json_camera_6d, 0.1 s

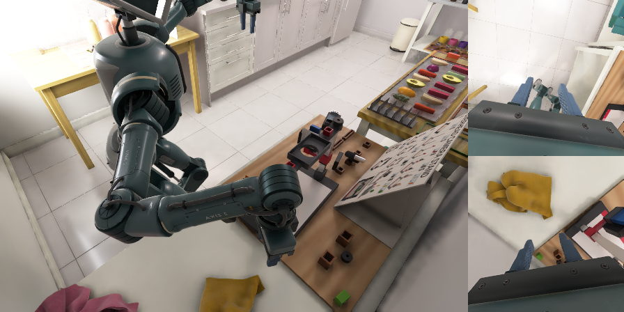R 72 197 554, 0 70 71, -23 -70 68, 51. L 64 -597 1209, 1 70 71, 65 53 -54, 50. Base. Camera 1544, 0 -70 -71
{"right": {"position": [0.072, 0.197, 0.554], "rotation": [-0.974, 0.160, -0.160, -0.226, -0.696, 0.681], "gripper": 0.051}, "left": {"position": [0.064, -0.597, 1.209], "rotation": [0.756, -0.474, 0.451, 0.654, 0.534, -0.535], "gripper": 0.050}, "base": [0.000, 0.000, 0.000]}

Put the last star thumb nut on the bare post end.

{"right": {"position": [0.078, 0.198, 0.558], "rotation": [-0.974, 0.166, -0.154, -0.226, -0.696, 0.682], "gripper": 0.051}, "left": {"position": [0.064, -0.597, 1.209], "rotation": [0.756, -0.474, 0.451, 0.654, 0.534, -0.535], "gripper": 0.050}, "base": [0.000, 0.000, 0.000]}
